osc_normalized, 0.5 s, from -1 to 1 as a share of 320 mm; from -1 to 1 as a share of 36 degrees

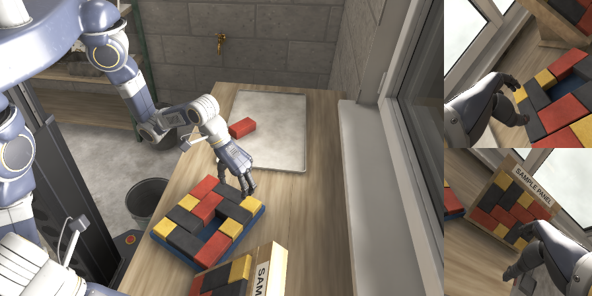R 340 -357 176, 0 0 -100, 100 0 0, 96, tips 15 -12 123, 21 106 124, 4 106 125, -13 107 122, -28 104 102. L 450 62 105, -1 -1 -100, -89 46 0, 64, tips 15 -7 124, 24 -86 125, 7 -86 125, -10 -40 66, -22 -39 59. Base. Camera 572 -522 775, -19 73 -66, 98 21 -4

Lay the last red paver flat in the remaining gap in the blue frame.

[0.000, 0.000, 0.000, 0.000, 0.000, 0.000, -1.00, 0.000, 0.000, 0.000, 0.000, 0.000, 0.000, 0.000, 0.000, 0.000, 0.000, 0.000, 0.000, 0.000, 0.000, 0.000, -0.037, 0.359, 0.003, -0.003, -0.010, -0.102, -0.32, 0.000, 0.000, 0.000, 0.000, 0.000, 0.000, 0.000, 0.000, 0.000, 0.000, 0.000, 0.000, 0.000, 0.000, 0.000, 0.000, 0.000, 0.000]
